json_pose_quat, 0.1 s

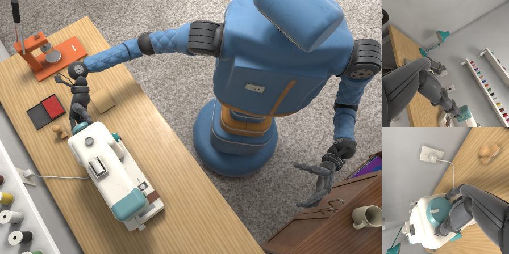R 368 -644 198, 76 64 9, 48 -46 -75, 49, tips 15 2 124, 28 91 125, 6 45 64, -13 42 57. L 467 113 293, 26 -95 17, -97 -25 7, 96, tips 17 13 122, 29 -106 124, 6 -107 125, -18 -107 121. Camera 645 -211 1180, -33 -5 -94, -15 99 0
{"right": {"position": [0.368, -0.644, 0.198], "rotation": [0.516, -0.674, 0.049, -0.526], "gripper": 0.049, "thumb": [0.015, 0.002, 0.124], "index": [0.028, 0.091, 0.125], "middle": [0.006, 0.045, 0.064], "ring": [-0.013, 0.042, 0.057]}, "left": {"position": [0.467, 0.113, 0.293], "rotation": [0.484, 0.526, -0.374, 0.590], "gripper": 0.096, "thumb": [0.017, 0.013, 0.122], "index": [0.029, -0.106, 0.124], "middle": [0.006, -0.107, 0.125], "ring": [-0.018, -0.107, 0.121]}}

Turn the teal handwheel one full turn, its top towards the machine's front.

{"right": {"position": [0.369, -0.646, 0.200], "rotation": [0.409, -0.684, -0.111, -0.594], "gripper": 0.034, "thumb": [0.019, 0.026, 0.124], "index": [0.026, 0.064, 0.123], "ring": [-0.013, 0.041, 0.058]}, "left": {"rotation": [0.484, 0.525, -0.374, 0.591]}}
